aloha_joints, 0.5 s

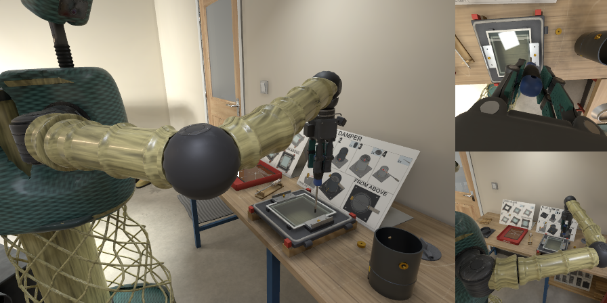R joints 92 40 96 90 -88 -97 48, 822 -185 257, 0 0 -100, 4 -100 0, 31. Torso joints 662. Base. Camera 518 -896 568, 3 94 -33, 100 -6 -6
[1.604, 0.700, 1.675, 1.578, -1.541, -1.697, 0.837, 0.28, 0.662, 0.000, 0.000, 0.000]

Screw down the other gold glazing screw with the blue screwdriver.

[1.600, 0.675, 1.684, 1.616, -1.541, -1.703, 0.073, 0.19, 0.661, 0.000, 0.000, 0.000]
